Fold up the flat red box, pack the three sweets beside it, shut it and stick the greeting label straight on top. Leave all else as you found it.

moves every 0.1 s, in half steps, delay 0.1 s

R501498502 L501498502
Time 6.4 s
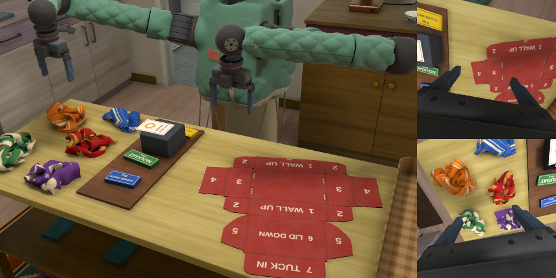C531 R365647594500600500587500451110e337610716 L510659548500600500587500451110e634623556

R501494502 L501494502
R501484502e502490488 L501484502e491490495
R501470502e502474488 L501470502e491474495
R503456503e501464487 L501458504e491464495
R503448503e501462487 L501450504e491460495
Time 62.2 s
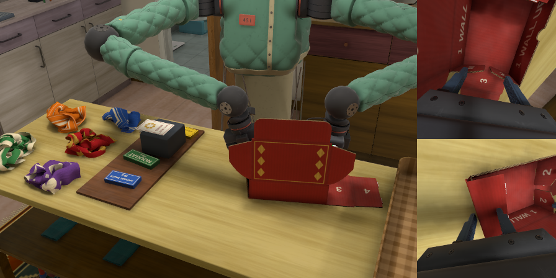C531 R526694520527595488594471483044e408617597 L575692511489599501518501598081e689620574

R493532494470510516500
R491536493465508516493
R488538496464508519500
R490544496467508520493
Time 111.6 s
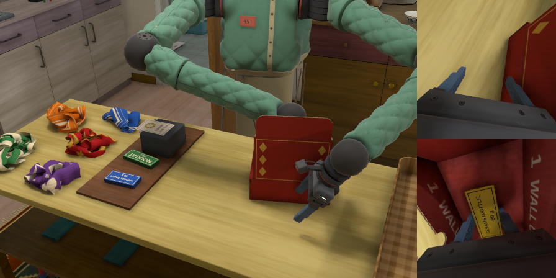C531 R549708518499600500483500401052e443618578 L550698479454586524521484596090e660629558

hold
hold
R498500505499500498512
hold
R499500503500500500500
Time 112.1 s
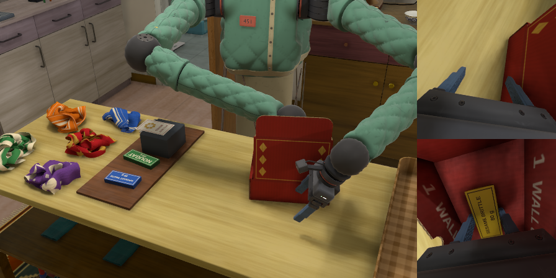C531 R549709518500600500483500401056e443619578 L550697478454585524521484596090e660629557

hold
R499496503
hold
R499490503
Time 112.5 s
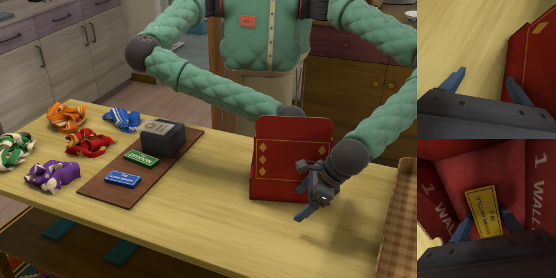C531 R549709518500600500483500401064e443620578 L550697478454585524521484596090e660629558

R499462503
R499430503
R496410510
R491408521500500500508
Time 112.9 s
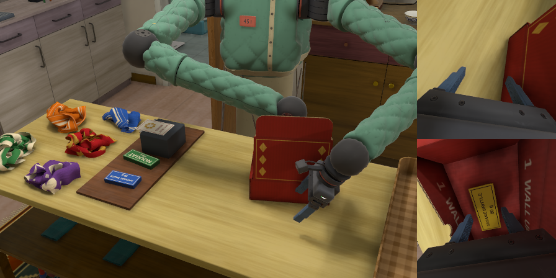C531 R549700518500600500483500401064e442616579 L550697478454585524521484596090e660629558

R478428548
R463448569500500500510
R440472571500502500500
R421482555
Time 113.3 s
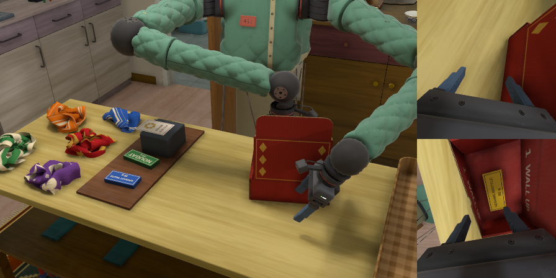C531 R543687529500600499483499401074e433607582 L550697479454585524521484596090e660629557

R403490543502504499500e416494544
R397494533502506499500
R391496524500508500500
R391496518500506500500
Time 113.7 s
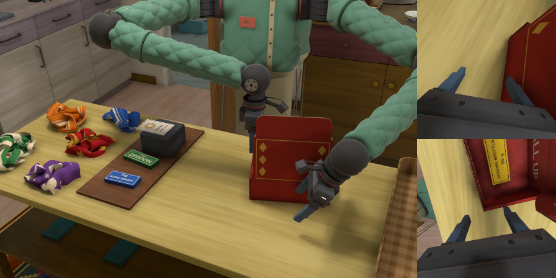C531 R523685537500600499480500402074e415604592 L550698478454585524521484596090e661629557

R395500505503506501500
R393504495503506501500e442510545
R393508487500506500500e445510546
R389508486500506500500e449508546
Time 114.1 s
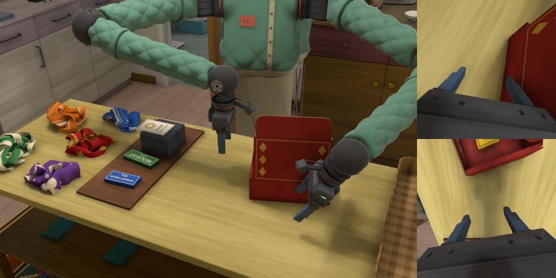C531 R500685537500600500475500403074e398605604 L550697478454585524521484596090e661629558

R392508487500506500500
R390502484498506501500
R390508484498506501500
R393512487500506500500
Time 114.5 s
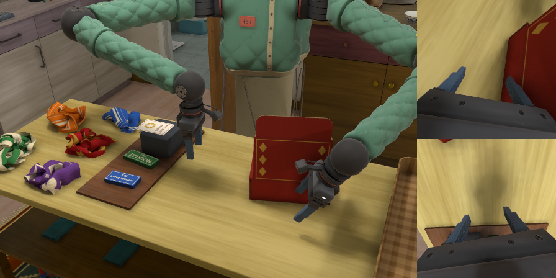C531 R477688534500600500471500404074e386606616 L550697478454586524521484596090e661629558

R393514485500506500500e471512535
R392514483501506502500 Le479504491
R397514485501506502500
R393514485500506500500
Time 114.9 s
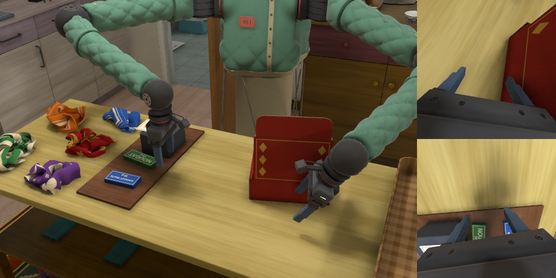C531 R454691530500600500467500406074e378607626 L550697478454586524521484596090e661629558

R393518487500506500500
R397514485498506501500
R407514488498506501500
R421512491
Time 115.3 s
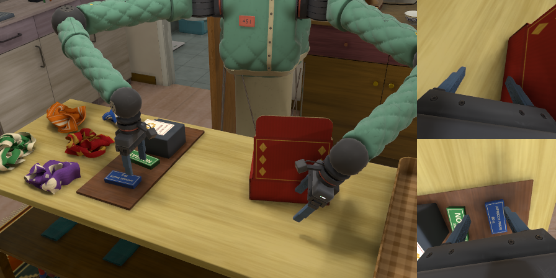C531 R431695527500600500463500407074e372610635 L549697479454586524521484596090e660628557

R457504494
hold
R500496500
hold
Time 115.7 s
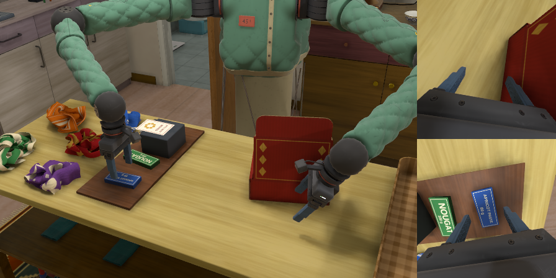C531 R423697526500600500462500407074e370611638 L549697479454586524521484596090e661628557

hold
hold
R501496504500502500500
hold
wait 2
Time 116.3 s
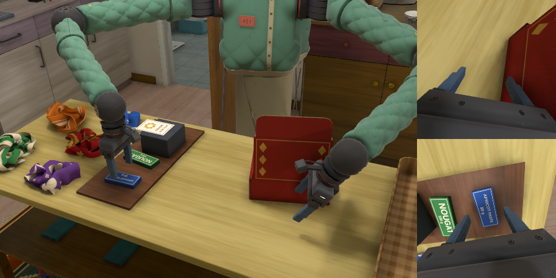C531 R423697526500600500461500408074e370611638 L549697479454586524521484596090e660628557

R499520503
R495542504501500502500
R495548504e513520478
R499538503
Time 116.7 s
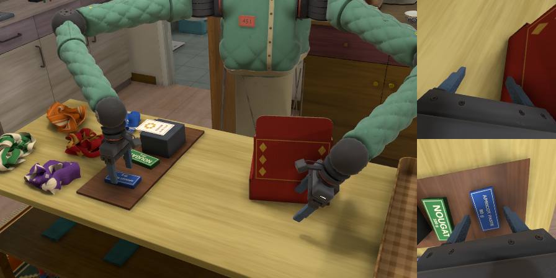C531 R422703526500600500461500408074e370613638 L549697479454586524521484596090e660628557

R501518502
hold
hold
R503496501500500500497
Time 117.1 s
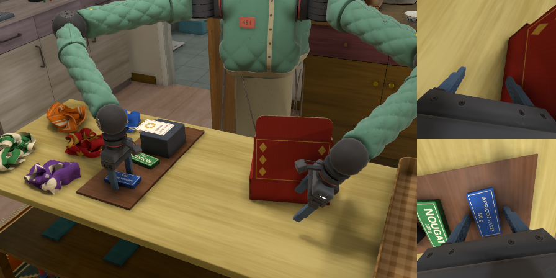C531 R422707527500600500461500408074e371614637 L549697479454586524521484596090e661629557

R503498501500500500496
L501498502
R501496502500500500497
hold
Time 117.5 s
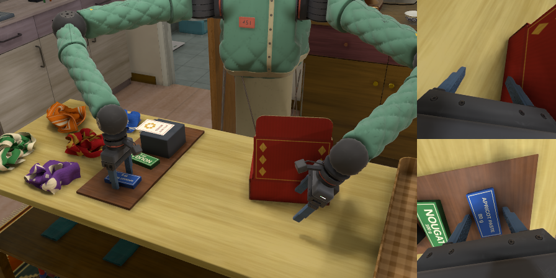C531 R422707526500600500461500408067e371615637 L549697479454586524521484596090e661629557

R501496502500500500497
hold
R501496502500500500497
hold
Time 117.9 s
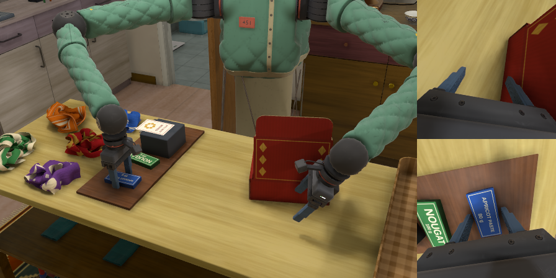C531 R422707526500600500461500408061e371614637 L549697479454586524521484596090e661629557

R501496502498500501497
hold
R501496502500500500497
hold
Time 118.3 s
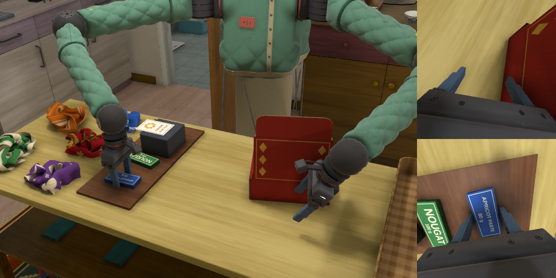C531 R422707527500600500461500408055e371614637 L549697479454586524521484596090e661629557

R503498501500500500497
hold
R501496502500500500497
hold
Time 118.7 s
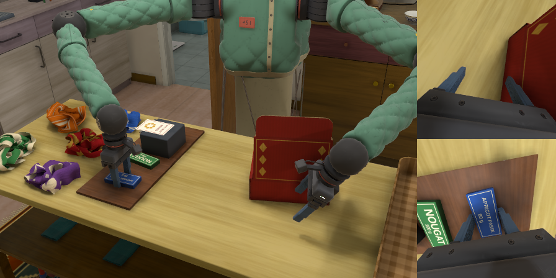C531 R422707526500600500461500408050e371615637 L549697479454586524521484596090e661629557

R501496502500500500497
hold
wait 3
R505474502
R515454505
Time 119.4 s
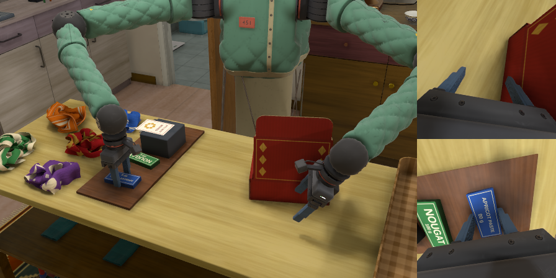C531 R422707527500600500461500408049e371615637 L549697479454586524521484596090e661629557

R542448509498498501500
R570456513500496500500
R589464514500494500500
R598470515500494500500e531488453
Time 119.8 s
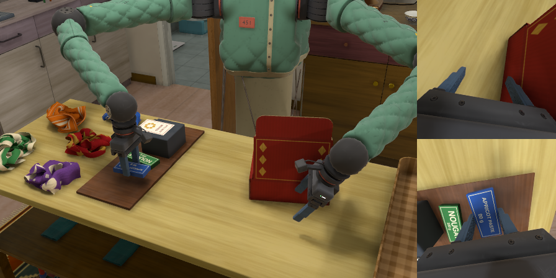C531 R433697528500600500463500407049e371611636 L549697479454586524521484596090e661629557

R602474518500494500500
R604474517500494500500
R604474519500494500500
R602474518500496500500
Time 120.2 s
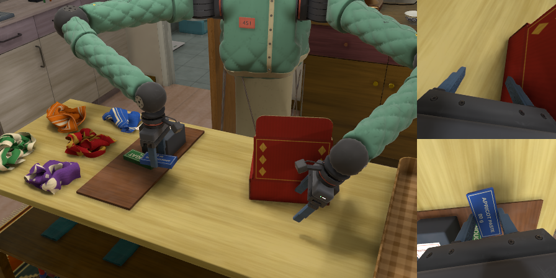C531 R454692531499600500467499406049e376608629 L549697479454586524521484596090e661629557

R602474519500496500500e546492443
R602478518502494499500e548494442
R604482517502494499500e552496441
R606486518499494498500
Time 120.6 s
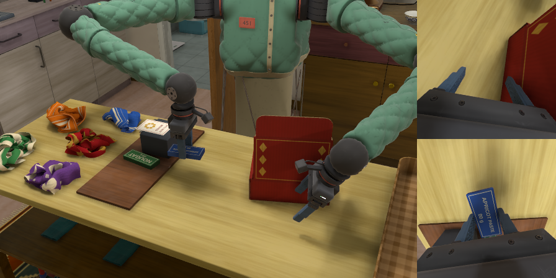C531 R476688534499600500471500404049e384606620 L550697479454586524521484596090e661629557

R604490519499494498500
R602488518500494500500
R602488518500494500500
R604488517500494500500e569502440
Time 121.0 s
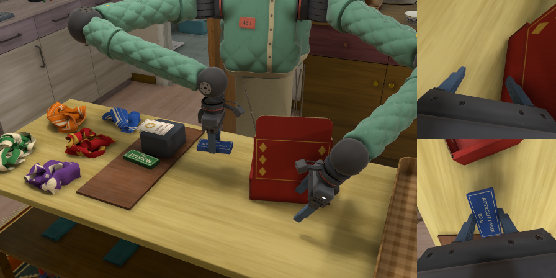C531 R498686537499600500475500403049e394605608 L550697479454585524521484596090e661629557

R603492511499494498500e575502440
R601494500499494498500
R599498489500494500500
R600500480500494500500
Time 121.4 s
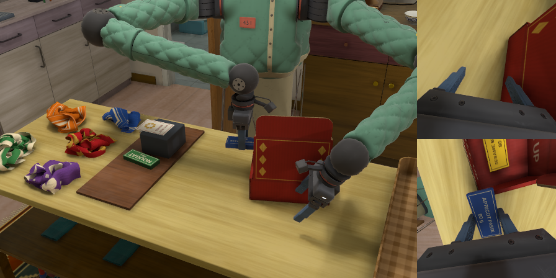C531 R520685538500600500479500402049e408604597 L550698479454585524521484596090e661629557

R600502475
R593502469499496498500e592512450
R578502452499496498500e590516456
R560506435
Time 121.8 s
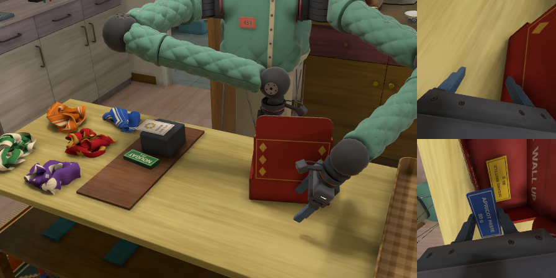C531 R541686531500600500483500401049e427605585 L550698478454585524521484596090e661629557

R539526437
R523546450
R509566473
R501574491
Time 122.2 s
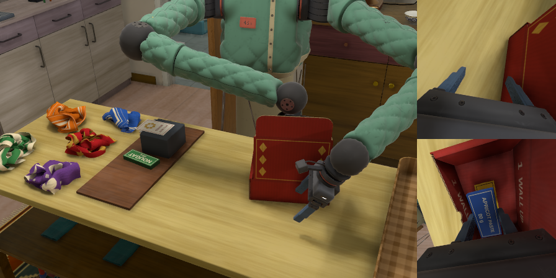C531 R549694519500600501483501401049e440610579 L550698478454585524521484596090e661629557

R496562501
R497538503498498501500
R499516503
hold
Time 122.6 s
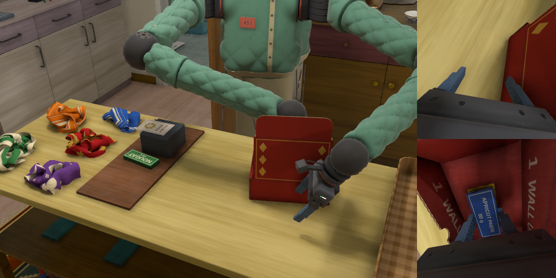C531 R549706518500600500484500401049e442617579 L550697479454586524521484596090e661629557

hold
hold
R499498503
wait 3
R499498503500500500513
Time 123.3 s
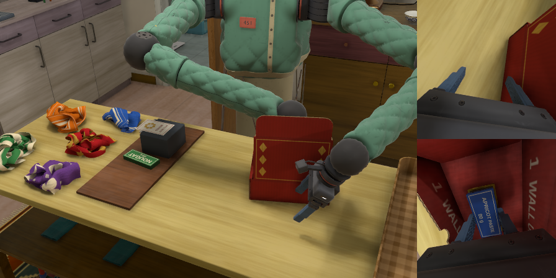C531 R549706518500600500484500401049e442618579 L550698479454585524521484596090e661629557

hold
hold
hold
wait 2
R498494501
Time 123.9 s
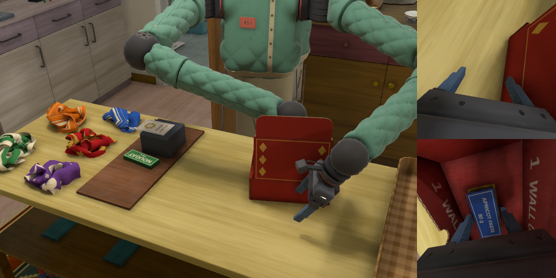C531 R549706518500600500484500401062e442618579 L550697479454585524521484596090e661629557

R498470501
R499440503
R494420513
R488422529500500500497
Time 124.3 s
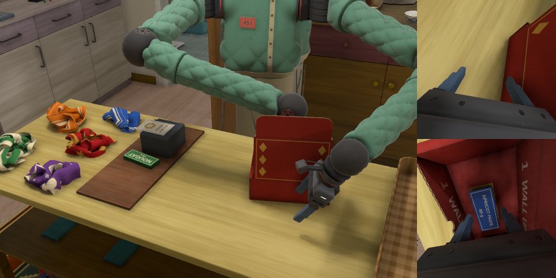C531 R549698518500600500484500401062e442615579 L550698478454585524521484596090e661629557

R473436552500502500496
R460458572500502500500
R439476569500504500497
R420486553500508500500
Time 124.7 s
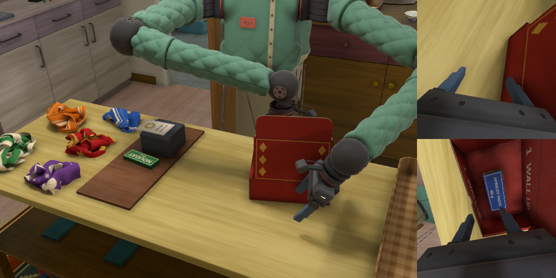C531 R543686530500600499483499401055e432607583 L550697479454585524521484596090e661629557

R405492538502510499500e420494543
R398492530502512499500e420494547
R399492527500512500500
R396494526501512502500
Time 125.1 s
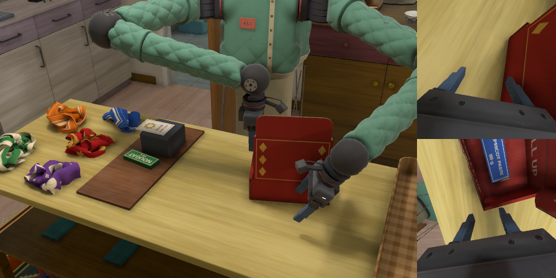C531 R523685537500600499475499403055e415604592 L550698478454586524521484596090e661629557

R397496522501512502500
R397498517500512500500
R395498516500512500500
R393498517502514499500e436504560
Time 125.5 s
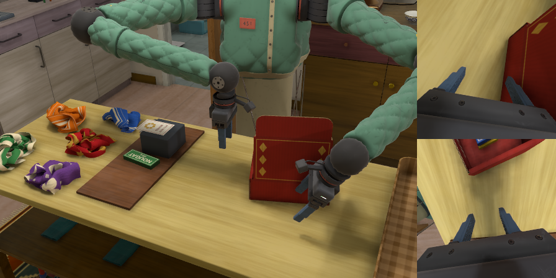C531 R501685542500600499467499406055e397604605 L550697479454585524521484596090e661629557

R397496517502512499500
R395496518500512500500
R395498518501512502500
R395496516501514502500e450508563
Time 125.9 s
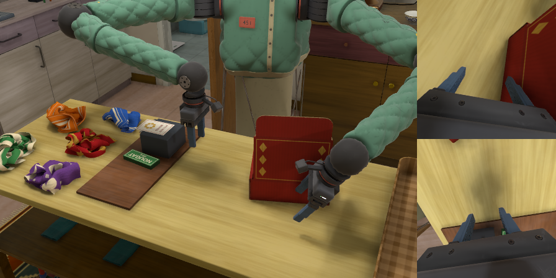C531 R479685545500600500458500409055e383604621 L550698479454586524521484596090e661629557

R395496516500512500500e454506563
R397498517500512500500e460502561
R397498517500512500500
R396496515500512500500
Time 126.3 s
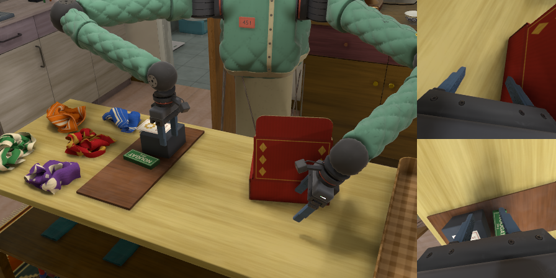C531 R456685549500600500450500413055e372604636 L549698479454586524521484596090e661629557

R408500513499512503500
R429508511499508503500
R458506508500506500500
R486502503
